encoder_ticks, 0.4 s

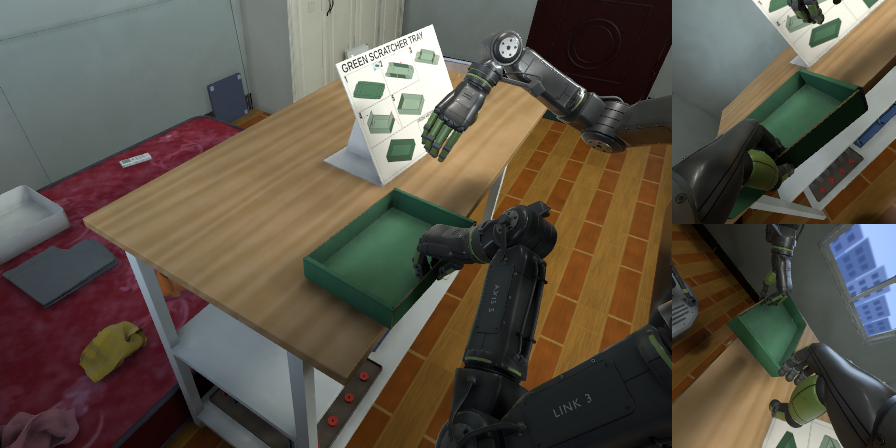R joints 40 43 -20 100 82 -90 -63, 490 -229 912, 29 0 -96, 0 100 0, 36, tips 15 21 124, 21 72 125, 4 72 125, -12 73 122, -27 74 109. L joints 30 23 -63 128 1 -93 56, 386 20 810, 14 -4 -99, -96 22 -14, 0, tips 15 -39 124, 21 -51 126, 4 -50 125, -13 -48 122, -28 -48 109. Torso joints 371. Base. Camera 219 599 1384, 43 -65 -63, -83 -56 0
2507,2532,1821,3185,2984,1022,1334,36,15,21,124,21,72,125,4,72,125,-12,73,122,-27,74,109,2391,2310,1332,3505,2062,992,2685,0,15,-39,124,21,-51,126,4,-50,125,-13,-48,122,-28,-48,109,371,0,0,2048

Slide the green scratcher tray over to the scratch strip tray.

2504,2536,1824,3185,2987,1023,1332,36,15,20,124,21,73,125,4,72,125,-12,73,122,-27,74,109,2391,2306,1329,3505,2058,988,2685,0,15,-73,106,17,-21,108,4,-46,123,-12,-43,119,-28,-48,109,371,-21,-71,2048
